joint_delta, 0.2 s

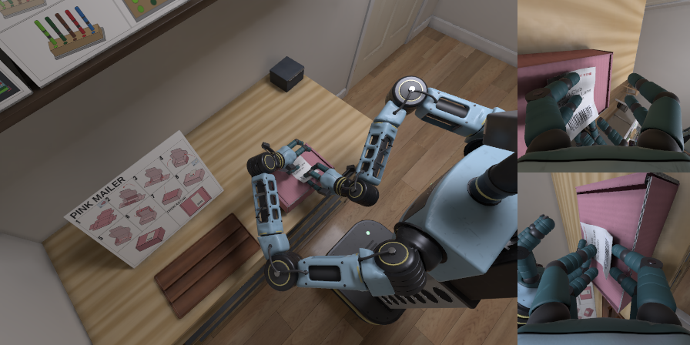R joints 97 -10 -108 106 46 -95 -59, 414 112 899, 79 0 -62, -62 0 -79, 19, tips 19 -17 131, 19 19 133, -19 17 131, -19 -16 131. L joints 52 45 -48 94 104 -74 124, 499 92 914, -2 -76 -65, -1 -65 76, 64, tips 18 40 131, 19 -40 131, -19 -42 131, -19 41 131. Torso joints 629. Base. Camera 182 485 1774, 38 -25 -89, -67 -73 -8

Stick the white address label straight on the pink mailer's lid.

R505502533524561486502496t500500500i500495497m500499500r500500500 L492493498484499506481524t500500500i500476497m500474496r500499500 B500500500
